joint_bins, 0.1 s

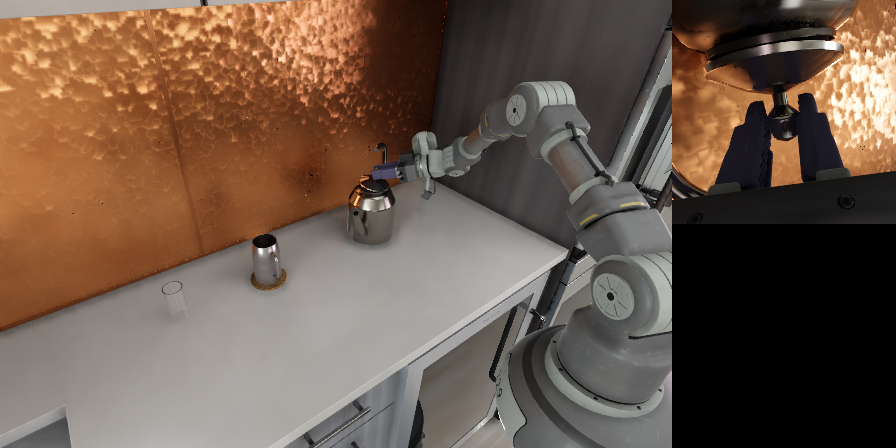R joints 69 59 2 78 -81 -56 45, 455 -579 218, 94 -14 -31, 15 99 0, 23. Torso joints 308. Camera 400 489 751, 14 -82 -56, -99 -17 0

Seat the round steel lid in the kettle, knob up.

124 128 124 123 119 131 139 0 128
